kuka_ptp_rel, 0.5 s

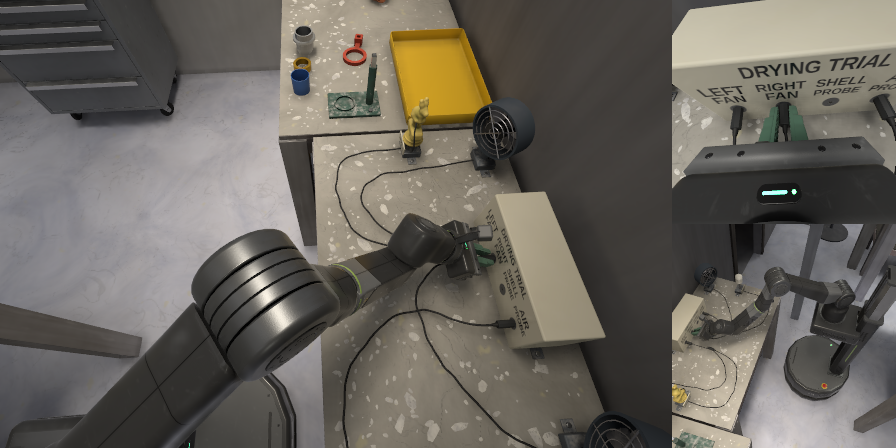R joints -34 72 63 -98 27 -60, 786 378 53, 81 0 -58, 0 -100 0, 14. Torso joints 487. Base. Camera 448 151 714, 2 45 -89, 100 -7 -1

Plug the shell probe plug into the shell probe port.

PTP_REL {A1 -0.06, A2 0.05, A3 -0.14, A4 0.51, A5 0.04, A6 -0.40}
GRIP(30.3)
SET_base({forward -0.4, left -0.2, turn_left 0.00})
